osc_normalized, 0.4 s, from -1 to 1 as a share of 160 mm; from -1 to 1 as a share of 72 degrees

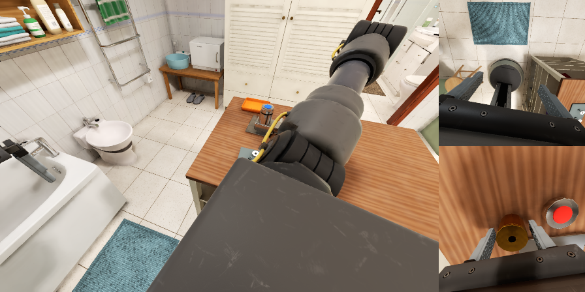R -11 -869 27, 0 0 -100, -23 97 0, 66. L 457 9 285, 0 0 -100, 0 -100 0, 110. Base. Head -59 46. Camera 92 -70 543, 36 -60 -72, -86 -52 0

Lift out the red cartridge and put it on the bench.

[0.024, 0.026, 0.289, -0.001, -0.001, -0.007, -0.20, 0.000, 0.000, 0.000, 0.000, 0.000, 0.000, -1.00, 0.000, 0.000, 0.000, 0.000, 0.000]
